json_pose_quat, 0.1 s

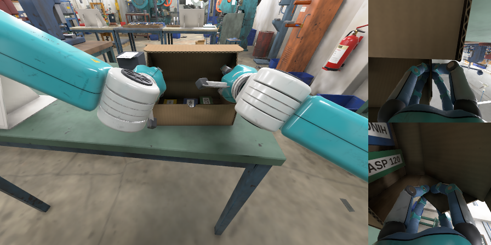R 534 -132 113, 96 -6 -26, 13 -75 65, 5, tips 0 -10 123, 12 0 120, 0 8 123, -9 0 124. L 533 88 114, 97 5 -26, -23 66 -72, 3, tips 0 11 119, 5 0 123, 0 -6 123, -10 0 121. Base. Head 0 40. Camera 161 0 268, 77 0 -64, 0 -100 0
{"right": {"position": [0.534, -0.132, 0.113], "rotation": [0.236, 0.750, 0.263, 0.559], "gripper": 0.005, "thumb": [0.000, -0.010, 0.123], "index": [0.012, 0.000, 0.120], "middle": [0.000, 0.008, 0.123], "ring": [-0.009, 0.000, 0.124]}, "left": {"position": [0.533, 0.088, 0.114], "rotation": [0.563, -0.342, 0.715, -0.233], "gripper": 0.003, "thumb": [0.000, 0.011, 0.119], "index": [0.005, 0.000, 0.123], "middle": [0.000, -0.006, 0.123], "ring": [-0.010, 0.000, 0.121]}, "base": [0.000, 0.000, 0.000], "head": [-0.001, 0.697]}

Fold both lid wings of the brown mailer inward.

{"right": {"position": [0.535, -0.132, 0.112], "gripper": 0.017, "thumb": [0.000, -0.018, 0.122], "index": [0.021, 0.000, 0.121], "middle": [0.000, 0.018, 0.122], "ring": [-0.019, 0.000, 0.123]}, "left": {"position": [0.534, 0.087, 0.113], "rotation": [0.564, -0.342, 0.715, -0.231], "gripper": 0.000, "thumb": [-0.001, -0.002, 0.111], "index": [-0.030, 0.000, 0.088], "middle": [0.000, 0.027, 0.091], "ring": [0.021, -0.004, 0.093]}}
